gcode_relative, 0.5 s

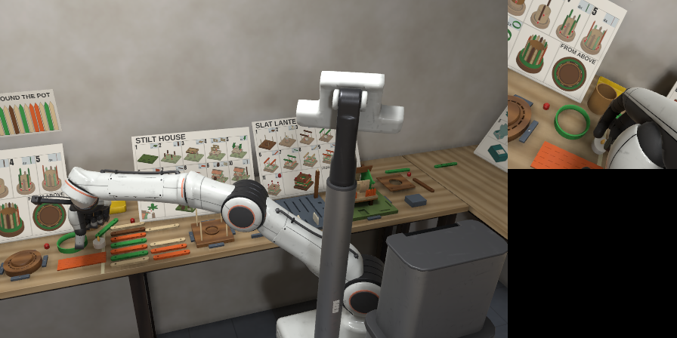R 514 690 82, 1 17 -98, 100 -7 0, 31, tips 23 30 158, 23 103 160, 9 62 105, -14 57 93, -30 55 84. Base. Camera -648 489 871, 85 -25 -46, -28 -96 -1

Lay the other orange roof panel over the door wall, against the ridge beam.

G91 G1 X-1.1 Y-1.1 Z-28.8 A-0.1 B0.0 C2.5 S31.7
